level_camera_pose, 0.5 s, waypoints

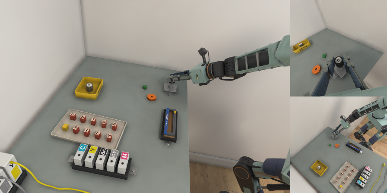R 178 495 764, -63 57 52, 64 0 77, 29. Base. Camera 1364, 6 63 77, 99 -10 0
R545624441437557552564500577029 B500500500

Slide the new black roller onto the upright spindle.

R545627441437557552564500577000
